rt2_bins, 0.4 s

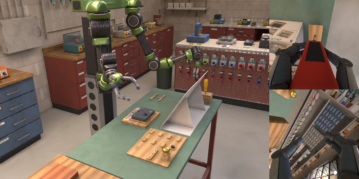R 453 -472 1264, 91 -6 -42, 35 66 66, 60, tips 0 -39 145, 12 38 146, -12 38 146. L 534 458 1067, 1 -3 -100, 3 100 -3, 36, tips 0 26 144, 12 -27 146, -12 -27 146. Base. Camera 1054 -1485 1760, -46 80 -38, 87 49 -3

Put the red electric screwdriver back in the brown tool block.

0 128 128 128 128 128 128 133 128 128 128 128 128 128 128 128 128 123 130 129 134 125 132 213 128 128 128 128 128 128 128 128 128 128 128 128
